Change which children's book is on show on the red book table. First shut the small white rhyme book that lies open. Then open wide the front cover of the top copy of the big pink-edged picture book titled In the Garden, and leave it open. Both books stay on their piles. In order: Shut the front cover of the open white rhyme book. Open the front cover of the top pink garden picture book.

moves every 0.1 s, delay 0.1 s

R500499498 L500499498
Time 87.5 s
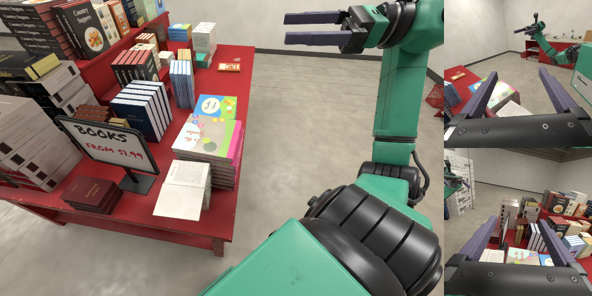C548 R530524348402507519519491598080e585579296 L434533288583507555555499417080e403582210

R497506496501499498500
R491517492503498495500
R485530487505496491500
R480540483507495488500
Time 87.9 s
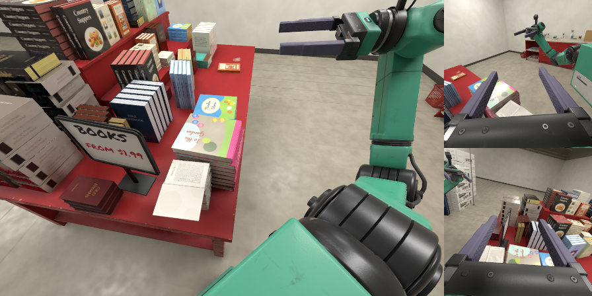C548 R526532345402513517515486598080e584582294 L434533288583507555555499417080e403582210

R477546480507494486500
R476547479507494486500
R476547479508494486500
R477546480508494486500
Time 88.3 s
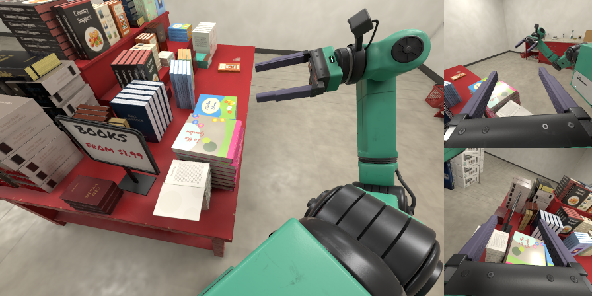C548 R516552337406531512503473596080e582590287 L434533288583507555555499417080e403582211

R478546480507493485500
R478547480507493485500
R478547480507494486500e502505483
R478546480507494486500
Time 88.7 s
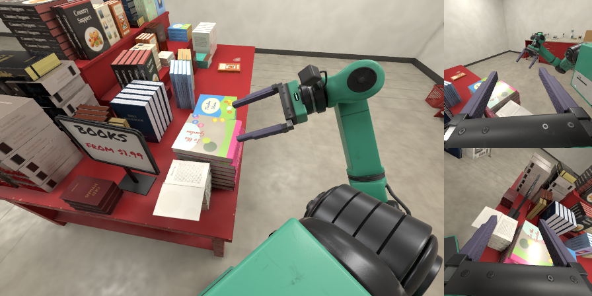C548 R506573329413549508488463592080e581595280 L434533288583507555555499417080e403582210

R479546480508494485500
R479547481508494486500
R480547481507494486500
R481547482507494486500
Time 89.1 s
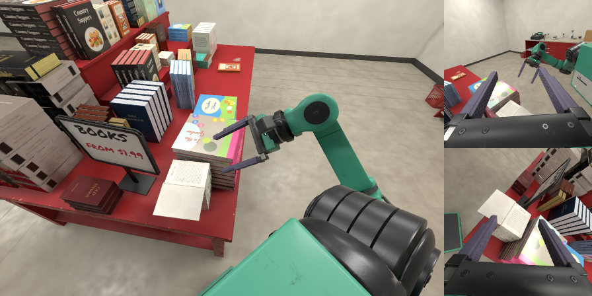C548 R496593321425566507471458586080e583595275 L434533288583507555555499417080e403582211

R482546483507495486500
R484545484507495487500
R486543486507495487500
R487542487507495488500
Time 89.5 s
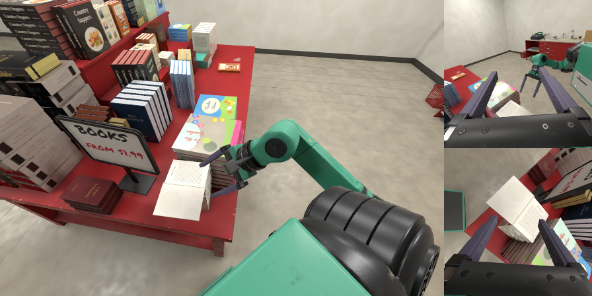C548 R489613315439579509456456578080e585592277 L434533288583507555555499417080e403582211

R490535490506496490500
R493527493504497492500
R497516496502498495500
R500506498
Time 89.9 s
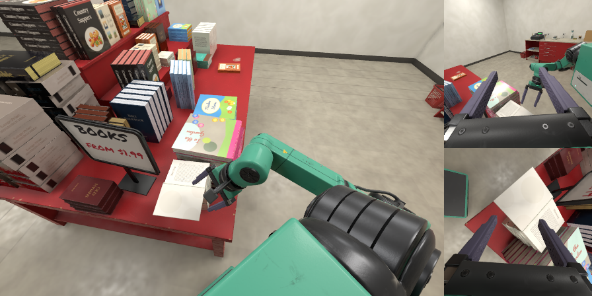C548 R485625311448585512446457573080e583591283 L434533288583507555555499417080e403582211

hold
hold
hold
hold
hold
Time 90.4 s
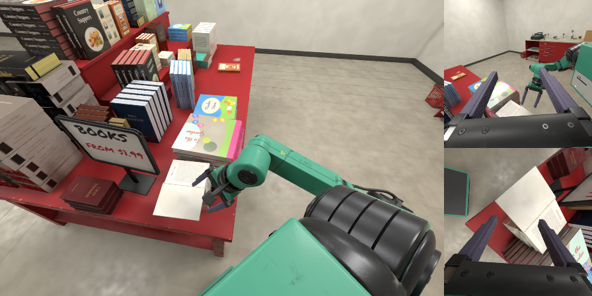C548 R485626311448585512446457573080e583591283 L434533288583507555555499417080e403582211

R500499499
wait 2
R501500499
R500506499502499502500
R498514500504497504500
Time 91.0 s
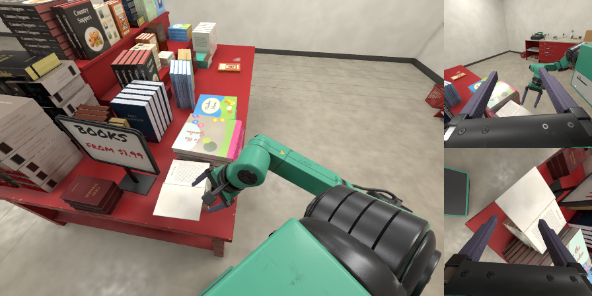C548 R485627311447584512446456572080e584591282 L434533288583507555555499417080e403582211

R496519501505495505500e504502485
R493522501506494506500
R490522501506495506500
R487519501505496505500
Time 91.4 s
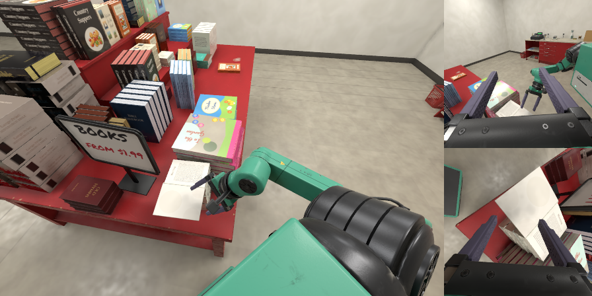C548 R482635312441579514445447565080e585592277 L434533288583507555555499417080e403582211

R485510502503497503500
R486500502500500501500
R493492502496506501500
R501488502492511501500
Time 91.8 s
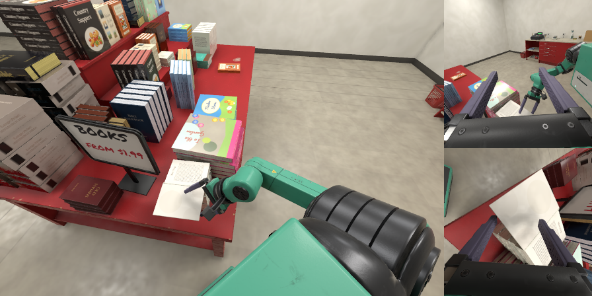C548 R476638313438577515446444563080e581596278 L434533288583507555555499417080e403582211

R506486502490514502500
R506486503490515502500
R506486505490516502500e494507492
R506487507490516502500e493508493
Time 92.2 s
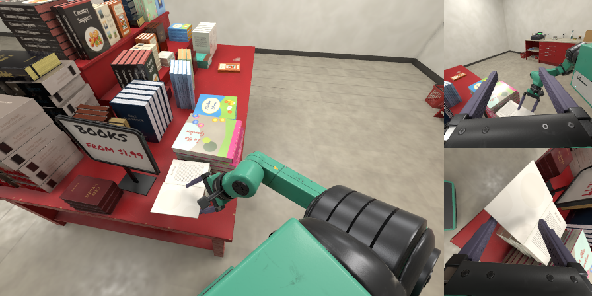C548 R478632315439577517462453580080e579598275 L434533288583507555555499417080e403582211

R506489507490516502500e494506495
R506489508490515502500e494506496
R507490508490515503500e493506496
R507491508490516503500
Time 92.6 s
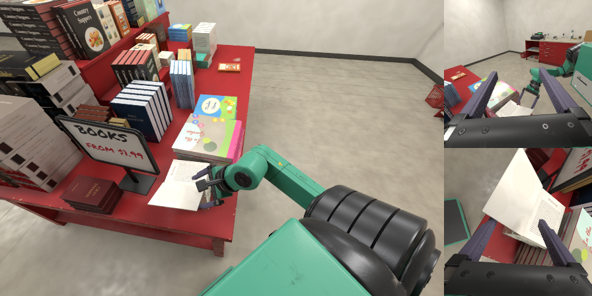C548 R481627319441578519487468594080e577601273 L434533288583507555555499417080e403582211

R508491509491516502500
R508491510491516502500
R507493510490516503500
R506494510490515503493
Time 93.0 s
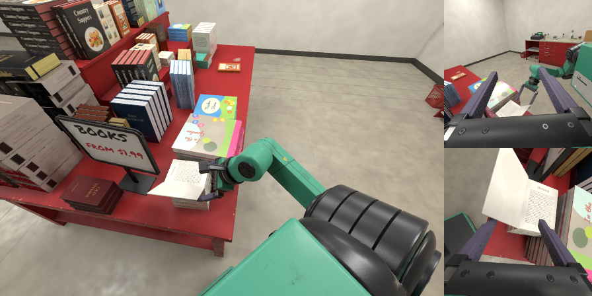C548 R484624322442579521508480598080e574603272 L434533288583507555555499417080e403582211

R505495509491515502500
R503498506491516502473
R500499503491516503500
R497499500491516503491e486508495
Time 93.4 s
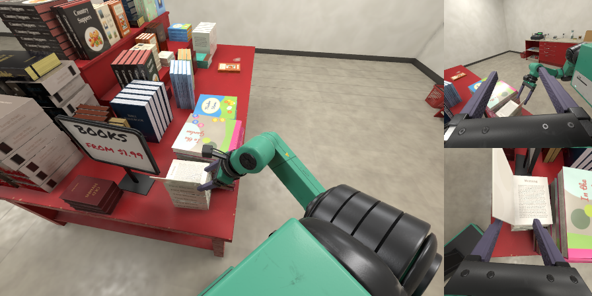C548 R485623326444580523532495595053e570605272 L434533288583507555555499417080e403582211

R495499501491516504500
R493500505492516505500
R494503511492515505500
R496505515491515505500
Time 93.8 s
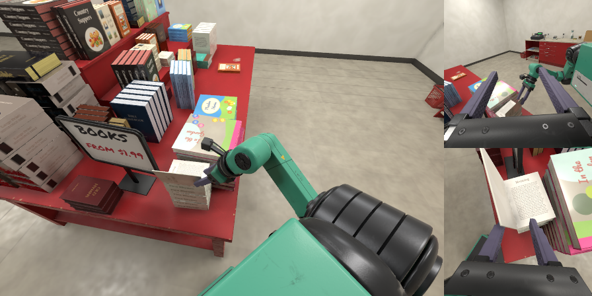C548 R483623328445579525553510584044e564609271 L434533288583507555555499417080e403582211

R499506516491515506500
R500506514492516506500
R501505512492516505500
R502505511491515505500e485506497
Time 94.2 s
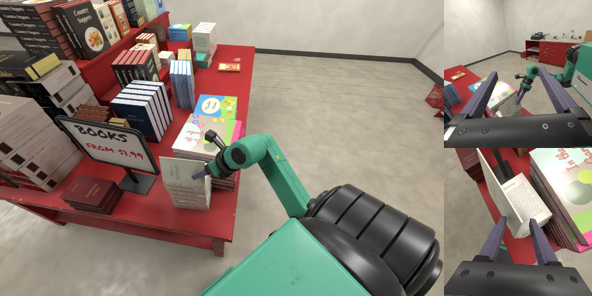C548 R482626334444579527569526567044e559611270 L434533288583507555555499417080e403582210

R502506510491515506500
R503508510491515506500
R505508508491514506500
R508508506492512506500
